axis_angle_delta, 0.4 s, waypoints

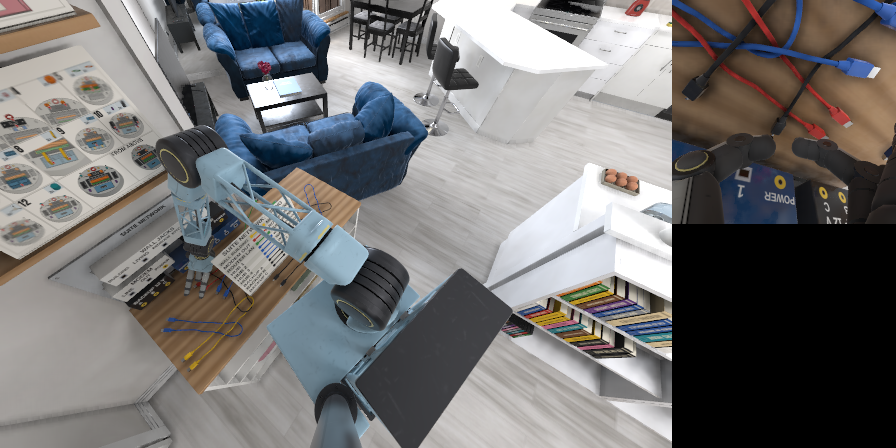R 709 374 870, 21 30 -93, -72 69 6, 17, tips 0 -21 158, 30 124 157, 0 19 160, -30 123 159. Base. Camera -7 159 1897, 41 -35 -84, -65 -76 0

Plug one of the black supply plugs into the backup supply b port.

position: 0.8 0.8 -4.2; rotation: -0.15 0.35 -0.92 22.0; gripper: 1.7; thumb: 0.0 0.0 0.0; index: 0.0 0.0 0.0; middle: 0.0 0.0 0.0; ring: 0.0 0.2 -0.2
base: 0.0 0.0 0.0
